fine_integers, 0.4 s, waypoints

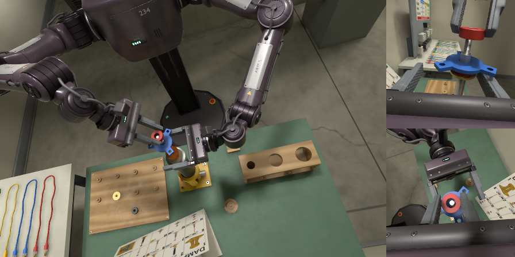R 540 -32 1210, 21 54 -82, 93 -36 0, 32. L 562 -36 1132, -10 -99 -4, -100 10 0, 95. Base. Camera 820 118 1745, -44 -8 -89, 25 94 -21
54035,-3236,121020,-22278,-15353,-7084,3246,56228,-3601,113222,11602,-12811,11188,9453,0,0,0

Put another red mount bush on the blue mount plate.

54039,-3176,119318,-22277,-15369,-7072,0,56266,-3436,113227,11615,-12792,11203,9453,-1,15,1
